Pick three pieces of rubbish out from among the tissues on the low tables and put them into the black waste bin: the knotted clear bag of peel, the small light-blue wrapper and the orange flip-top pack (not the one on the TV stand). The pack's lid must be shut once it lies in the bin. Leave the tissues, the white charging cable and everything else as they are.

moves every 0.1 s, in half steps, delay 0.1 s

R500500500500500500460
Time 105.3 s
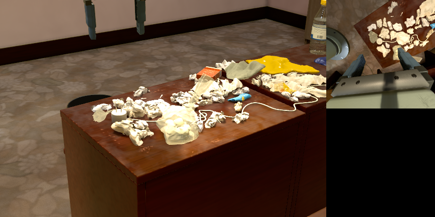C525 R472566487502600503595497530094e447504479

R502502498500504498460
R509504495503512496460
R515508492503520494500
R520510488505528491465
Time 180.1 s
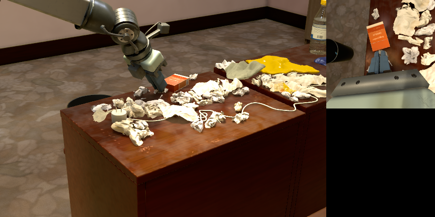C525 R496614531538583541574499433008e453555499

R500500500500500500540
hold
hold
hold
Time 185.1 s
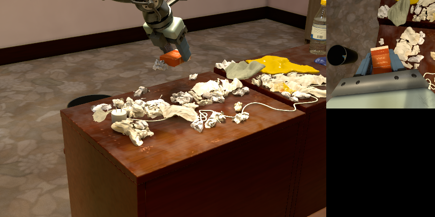C525 R508595542535581547580500441048e466540505

R497500475500502500500
R497500447500504500500
R495500419500508500500
R493502398498512500500
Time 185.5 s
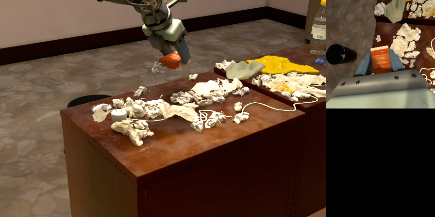C525 R507595532536581546579500438048e464540497

R491502386498512500500
R494502380500512500500
R493502384500512500500
R493500384500514500500
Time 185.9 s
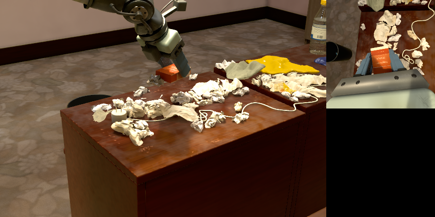C525 R505595508540581543573500432048e460540477

R493500386498514500500
R493502384498512500500
R491502382500512500500
R491502382500512500500
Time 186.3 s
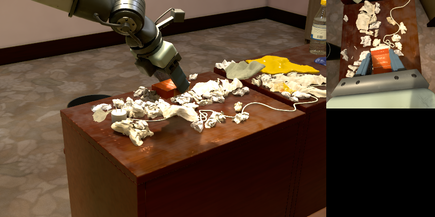C525 R504596483544581539566500425048e456540458

R493502386500512500500
R494506392500512500500
R494516410500510500500
R496526437498508500500
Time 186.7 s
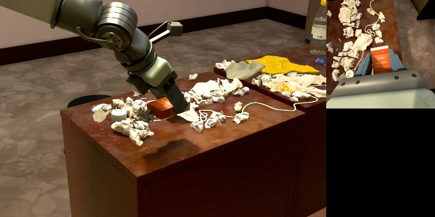C525 R502597461547581536560500420048e452541440

R499536462
R499542478
R499546490500502500500
R500546498
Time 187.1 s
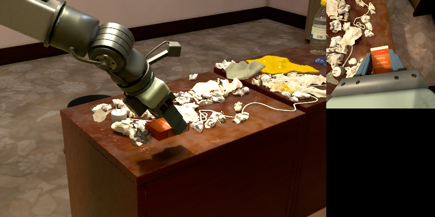C525 R502606456548581534558500419048e452548436

R500544500
R500540500500500500511
R500524500
hold
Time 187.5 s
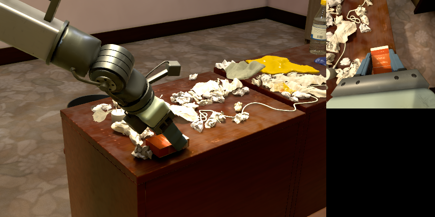C525 R502613456548581534558500418048e452555436

hold
hold
hold
hold
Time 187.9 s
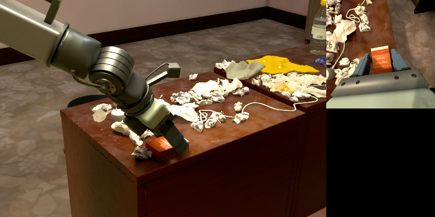C525 R502613456548581534558500418059e452555436

hold
R500478500
R500456500498498500497
R496456497492490499500
R495470493484480498500
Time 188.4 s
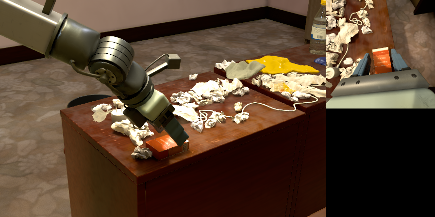C525 R502607455548581533560498420059e452549436

R493486491480474499500
R491496491478470499497
R491502491478470499500
R491502491478470499497
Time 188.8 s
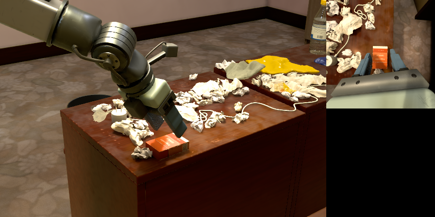C525 R500605453541587529577484438050e453545436

R491500491478470499500
R491500491480470499497
R491502491482468502500
R491502491482468502497
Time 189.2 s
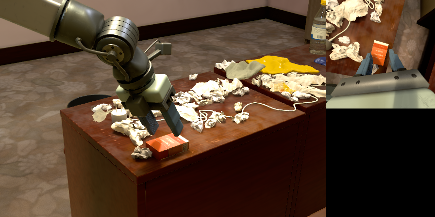C525 R498605452536590525587478457047e455544437

R493502491482468502500
R491500491482468502497
R491500491482468502500
R491500491484468502497
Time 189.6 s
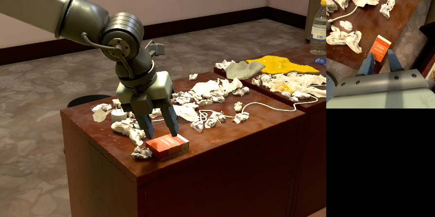C525 R496605450529593521595474482041e457542438

R493500491483468504500
R491500491483468504497
R491500491485466504500
R491502491485466504497
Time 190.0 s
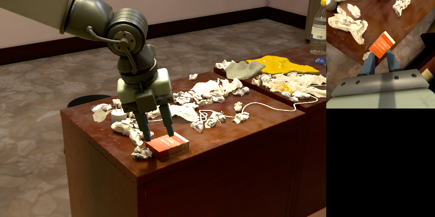C525 R495605448523596516597476508035e459541438

R491502491485466504500
R489500490485466504497
R489500490487466506500
R491500491489466507497
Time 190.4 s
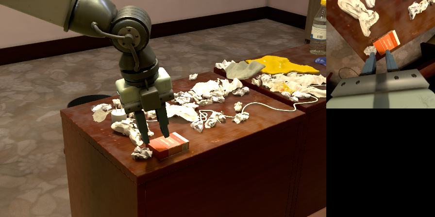C525 R493606446516598511592481533029e460540439

R493500491489466507500
R493500491489468507497
R495500495491476505500
R495500495496484503497
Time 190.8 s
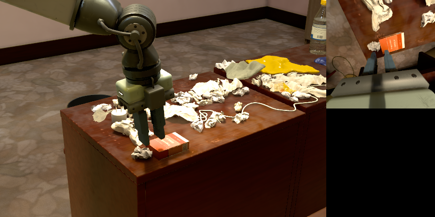C525 R491606444510599506583488554023e462540440

R496500497498490502500
R500500500500496500497
R500500500500500500500
R500500500500500500497
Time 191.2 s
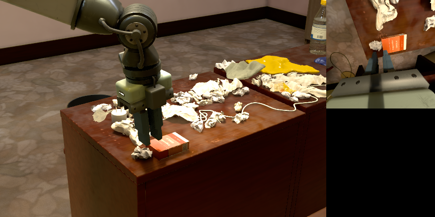C525 R491606444509599506581489558014e462539440

hold
R500500500500500500497
hold
R500500500500500500497
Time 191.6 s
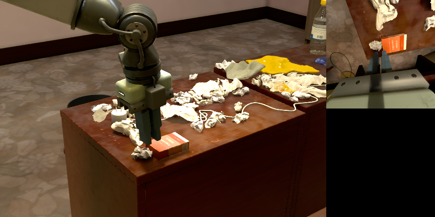C525 R491606444509599506581489558011e462539440

hold
R500500500500500500497
hold
hold
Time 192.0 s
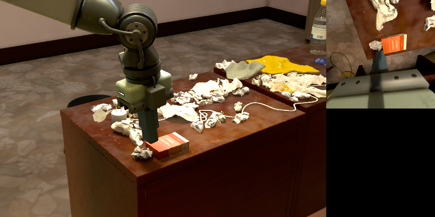C525 R491606444509599506581489558000e462539440

R497504504
R495506505500500502500
R495508507
R495510507498500502500
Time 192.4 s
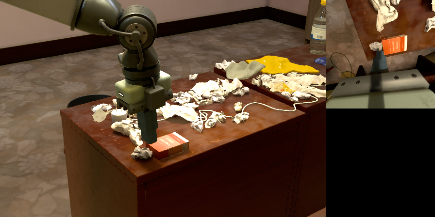C525 R490607445508600506581490558000e462540441

R495510507
R495510505498500502500
R495508505
R495510505500500502500
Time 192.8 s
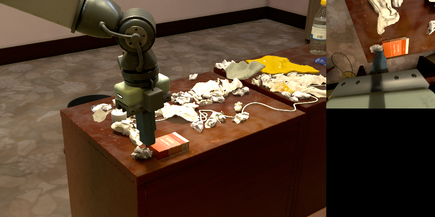C525 R489609446507600504581492558000e462542443

R495510505
R495510505500500502500
R496508503
R498508502
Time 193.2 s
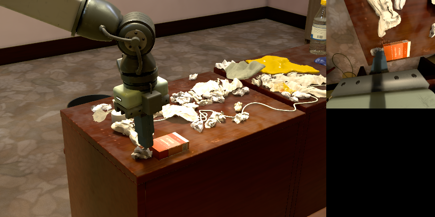C525 R488611447506600504581493558000e462544444

R500508502
R500510502
R500510500
R500508500
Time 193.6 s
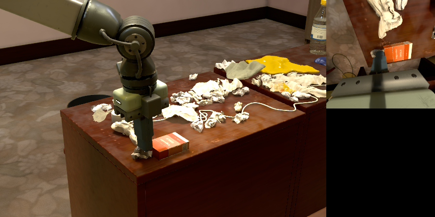C525 R488613447506600504581493558000e462546444

R500508500
R500510500
R500510500
R500510500
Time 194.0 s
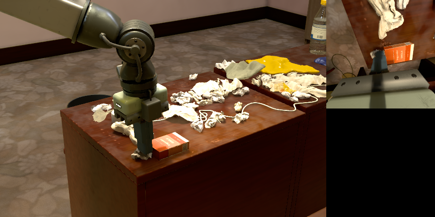C525 R488614447506600504581493558000e462547444

R500508500
hold
hold
R500502500500500500508
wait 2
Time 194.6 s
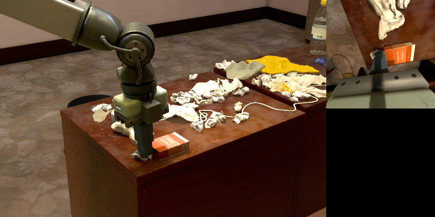C525 R488615447506600504581493558000e462548444

hold
hold
hold
R500504498500500500508
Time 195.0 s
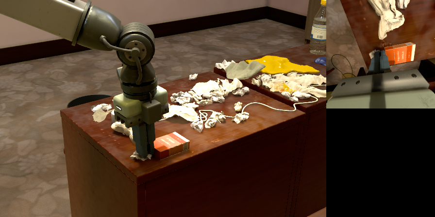C525 R488615447506600504581493558010e462548444

R502504500
R504502503498500500507
R505502505
R505502505500500500507
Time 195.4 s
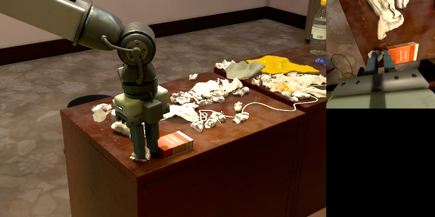C525 R489615448506600503581493558021e462548445

R507502505
R507502505500500500507
R507502507
R505502507
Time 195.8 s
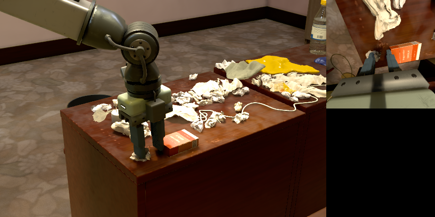C525 R490615449506600503581493558034e464548445

R507502505
R507502505
R505502505
hold
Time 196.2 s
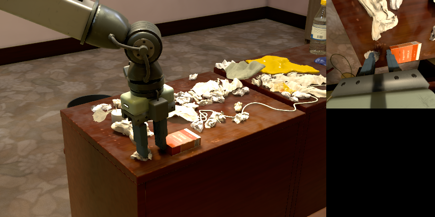C525 R491615450506600503581493558034e465548446

hold
R500502502502500500508
hold
hold
hold
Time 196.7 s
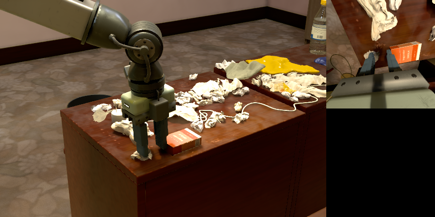C525 R491615450506600504581493558042e465548446

R500502500500500500507
R502502502
R506502503500500500507
R507502505
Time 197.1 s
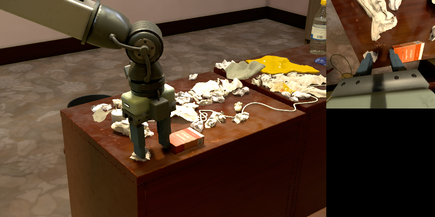C525 R492615450506600504581493558054e466548446

R507502505
R507500507
R507500507500500500497
hold
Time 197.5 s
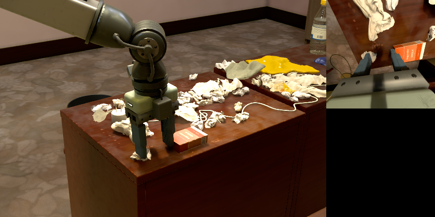C525 R493615451506600504581493558056e467548447

hold
hold
R502502500500500498497
R502502500500500498497
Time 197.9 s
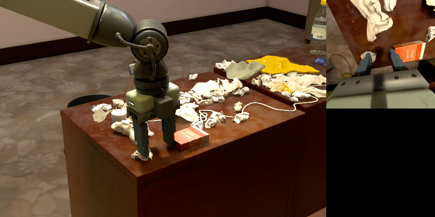C525 R494615451505600504581493558052e467548448

R500502500500500500496
R498502500
R496502497
R494502497
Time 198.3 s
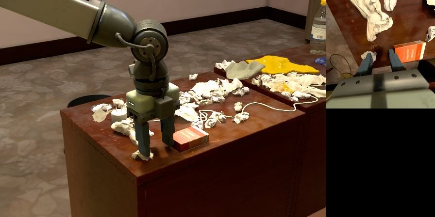C525 R493615451506600503581494558048e467548447

hold
hold
R500498500
R500488500
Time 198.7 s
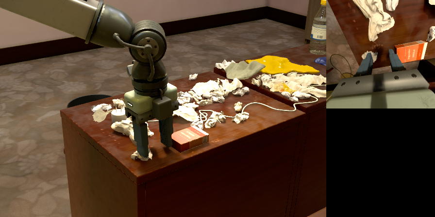C525 R493615451506600503581493558047e467548447

R500476500500502500508
R498474500500506500500
R496478497502510500500
R493488495502520500500
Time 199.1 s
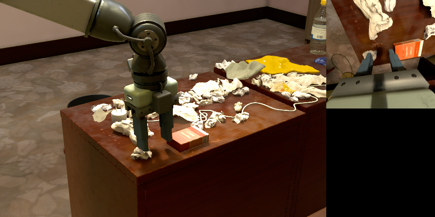C525 R493611451506600503582494556048e466543447

R489496494502528500500
R487500492500532502500
R487500492502534502500
R487500492502536502500
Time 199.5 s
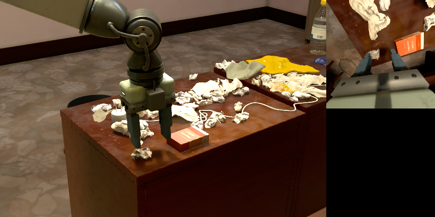C525 R490609449505600503592494539056e464543446

R485500492502536502500
R487500490500534502500
R487500490500532502500
R491500493500526502500
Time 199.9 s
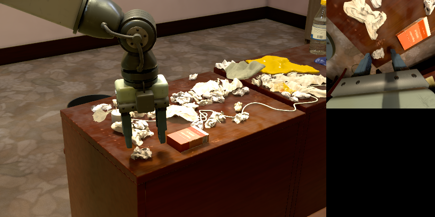C525 R488609447505600503599495514056e461543444

R493500495502518500500
R496500497500510500500
hold
R502498500500500500500
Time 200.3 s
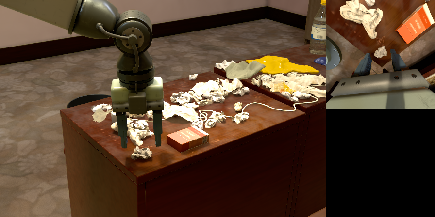C525 R486609446505600502600495502056e460543444

hold
R500502500
R498514500
R500526498
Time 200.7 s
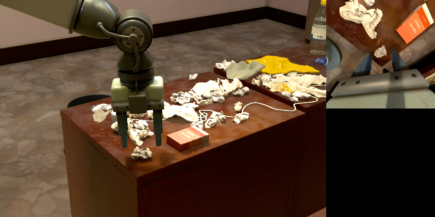C525 R486610446505600503600495502056e460543444

R501534496
R501530496
R498518498
hold
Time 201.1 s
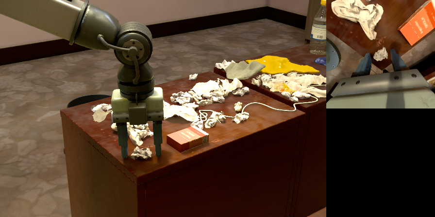C525 R486616446505600503600495502056e461548443

R500500500
R500500500500500500497
R500500500500500500496
hold
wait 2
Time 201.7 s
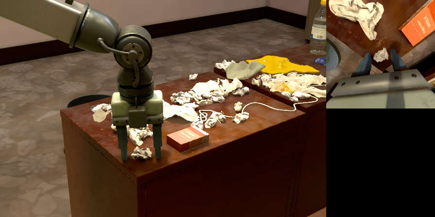C525 R486616446505600503600495502052e461549443

R500500500500500500497
hold
R500500500500500500497
hold
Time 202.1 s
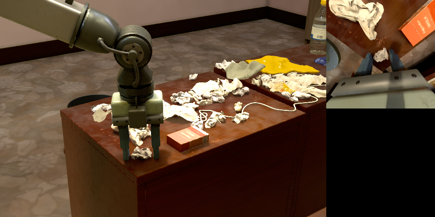C525 R486616446505600503600495502046e461549443

R500500500500500500497
hold
R500500500500500500497
hold
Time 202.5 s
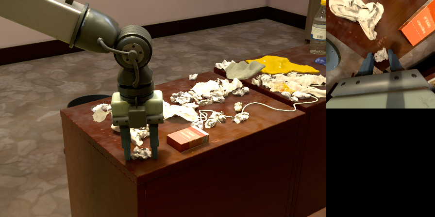C525 R486616446505600503600495502040e461549443

R500500500500500500497
hold
R500500500500500500497
hold
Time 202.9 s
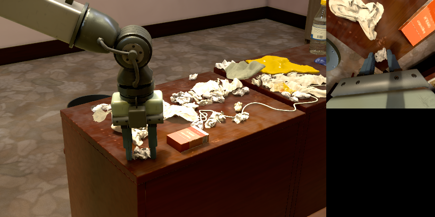C525 R486616446505600503600495502034e461549443

R500500500500500500497
hold
R500500500500500500497
hold
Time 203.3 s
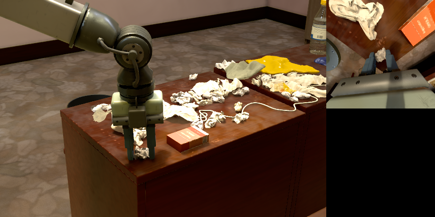C525 R486616446505600503600495502028e461549443

R500500500500500500497
hold
R500500500500500500497
hold
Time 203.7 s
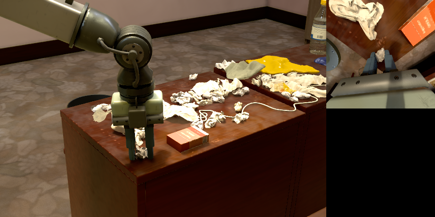C525 R486616446505600503600495502022e461549443

R500500500500500500497
hold
hold
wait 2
R500482500
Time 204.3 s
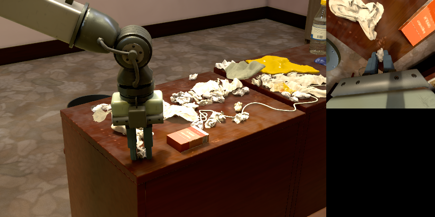C525 R486616446505600503600495502019e461549443

R502462502
R501448506
R503448510
R504450513
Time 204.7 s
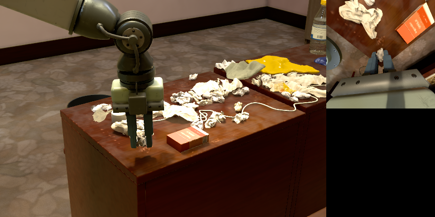C525 R487607447505600503600495502019e461540444

R504460515
R505476511
R501492504
hold
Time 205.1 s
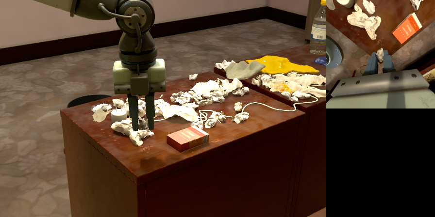C525 R487601449505600503600495502019e461535446

hold
R509500523500496500500
R519500551500492500500
R530500579500490500500
R536500596500488500500
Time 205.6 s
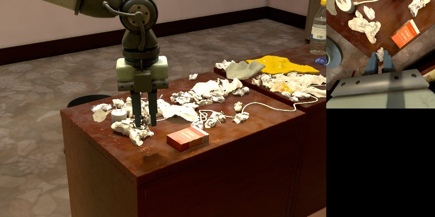C525 R491601458505600503600495507019e465535454

R539500604500486500500
R540500606500486500500
R542500610500486498500
R542500610500484498500
